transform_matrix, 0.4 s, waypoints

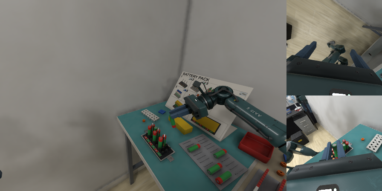R 530 -6 178, -23 88 -42, 97 26 0, 17. L 141 469 140, 0 0 -100, 87 -50 0, 110. Base. Head 14 25. Camera 119 22 448, 88 22 -42, 24 -97 0
right matrix: -0.107 0.966 -0.235 0.530 0.408 0.258 0.876 -0.006 0.907 -0.002 -0.422 0.178; gripper: 0.017
left matrix: 0.500 0.866 -0.003 0.141 0.866 -0.500 0.001 0.469 -0.001 -0.003 -1.000 0.140; gripper: 0.110
base: 0.000 0.000 0.000
head: 0.245 0.433

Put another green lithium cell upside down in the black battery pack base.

right matrix: -0.028 0.965 -0.260 0.521 0.132 0.262 0.956 0.025 0.991 -0.008 -0.135 0.176; gripper: 0.009
